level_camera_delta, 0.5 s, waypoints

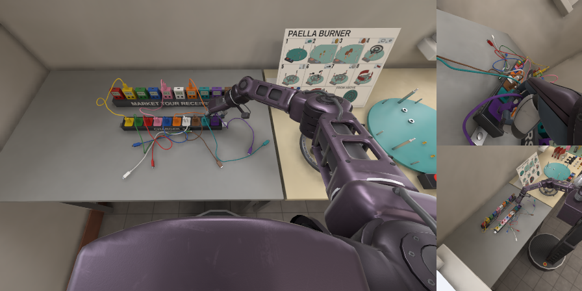R -17 589 429, -14 99 9, -99 -13 -5, 6, tips 15 25 91, 15 50 93, 6 38 53, -8 36 47, -18 35 43. Base. Head 0 63. Camera 1434, 0 89 45, 100 0 0

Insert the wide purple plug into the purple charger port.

R496500500500507500494t503521488i504479485m500500500r500500500l500500500 B500500500 E501500
